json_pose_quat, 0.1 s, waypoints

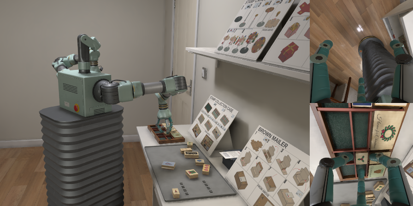R 507 -180 870, 6 -14 -99, 48 -86 15, 45, tips 0 -32 147, 27 15 146, -26 15 146. L 303 331 1114, 0 -1 -100, 76 -65 0, 142, tips 0 82 147, 71 -41 147, -71 -41 147. Base. Camera -797 -1339 1507, 69 68 -25, 70 -71 2
{"right": {"position": [0.507, -0.180, 0.870], "rotation": [0.077, 0.965, 0.249, 0.012], "gripper": 0.045, "thumb": [0.000, -0.032, 0.147], "index": [0.027, 0.015, 0.146], "middle": [-0.026, 0.015, 0.146]}, "left": {"position": [0.303, 0.331, 1.114], "rotation": [0.003, 0.907, 0.420, -0.001], "gripper": 0.142, "thumb": [0.000, 0.082, 0.147], "index": [0.071, -0.041, 0.147], "middle": [-0.071, -0.041, 0.147]}, "base": [0.000, 0.000, 0.000]}

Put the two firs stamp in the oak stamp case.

{"right": {"position": [0.506, -0.180, 0.870], "gripper": 0.049, "thumb": [0.000, -0.033, 0.147], "index": [0.029, 0.016, 0.146], "middle": [-0.027, 0.016, 0.146]}, "left": {"rotation": [-0.001, 0.910, 0.415, -0.001]}}
